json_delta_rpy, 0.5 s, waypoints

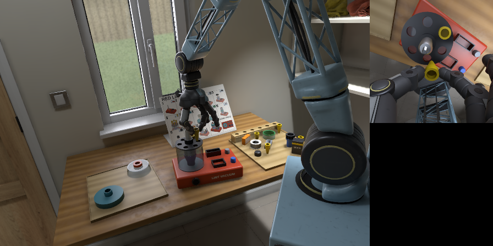R 540 -210 255, 0 -1 -100, -42 -91 1, 21, tips 0 -23 176, 30 95 176, 0 21 178, -30 95 176. Base. Camera 119 649 699, 44 -80 -40, -89 -44 -10

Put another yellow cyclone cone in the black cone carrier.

{"arm": {"position": {"x": 6.4, "y": 9.4, "z": -13.5}, "rotation": {"roll": 0.3, "pitch": -0.2, "yaw": 0.0}, "grip": 0.04, "thumb": {"thumb_x": 0.0, "thumb_y": 8.3, "thumb_z": -2.5}, "index": {"index_x": 0.0, "index_y": -0.3, "index_z": 0.1}, "middle": {"middle_x": 0.0, "middle_y": -13.2, "middle_z": -4.2}, "ring": {"ring_x": 0.0, "ring_y": -0.1, "ring_z": 0.1}}, "base": {"forward": 0.3, "left": 0.0, "turn_left": 0.1}}
